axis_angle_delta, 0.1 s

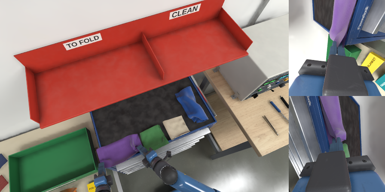R 555 137 25, 80 34 -50, 53 0 85, 2. L 543 354 32, 85 -7 -53, -53 0 -85, 6. Base. Camera 390 156 991, 42 -14 -90, -37 -93 -2

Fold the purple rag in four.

right position: 0.0 -0.4 0.0; gripper: 0.0
left gripper: 0.4
base: 0.0 0.0 0.0
